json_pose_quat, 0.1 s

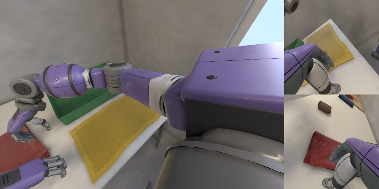R 596 3 88, -1 -3 -100, 30 95 -4, 47, tips 15 16 125, 21 78 125, 4 78 125, -12 79 122. L 387 56 89, -1 -3 -100, 18 98 -3, 46, tips 15 -16 124, 21 -77 125, 4 -77 125, -12 -78 122. Base. Head -58 45. Camera 134 -69 501, 37 -60 -71, -85 -53 0
{"right": {"position": [0.596, 0.003, 0.088], "rotation": [0.004, -0.150, -0.989, 0.018], "gripper": 0.047, "thumb": [0.015, 0.016, 0.125], "index": [0.021, 0.078, 0.125], "middle": [0.004, 0.078, 0.125], "ring": [-0.012, 0.079, 0.122]}, "left": {"position": [0.387, 0.056, 0.089], "rotation": [0.001, -0.089, -0.996, 0.017], "gripper": 0.046, "thumb": [0.015, -0.016, 0.124], "index": [0.021, -0.077, 0.125], "middle": [0.004, -0.077, 0.125], "ring": [-0.012, -0.078, 0.122]}, "base": [0.000, 0.000, 0.000], "head": [-1.014, 0.785]}

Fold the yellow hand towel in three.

{"right": {"index": [0.021, 0.077, 0.126], "middle": [0.004, 0.077, 0.125], "ring": [-0.012, 0.078, 0.122]}, "left": {"middle": [0.004, -0.078, 0.125]}, "base": [-0.020, -0.024, -0.001], "head": [-1.012, 0.786]}
